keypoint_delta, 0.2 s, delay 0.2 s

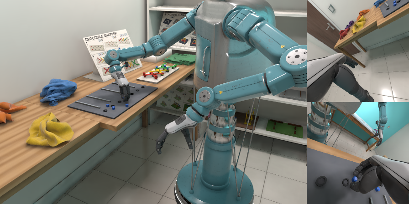R -155 545 1273, 0 100 0, 49 0 -87, 22, tips 15 28 125, 24 65 125, 6 66 126. L 77 542 801, 0 100 0, 99 0 14, 96, tips 15 12 123, 21 -106 124, 4 -106 125. Base. Camera 569, 0 41 91, 100 0 0

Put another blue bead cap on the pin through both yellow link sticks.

R500500500508500486492500515t500508500i500490500m500490500 L500500500 B500500500
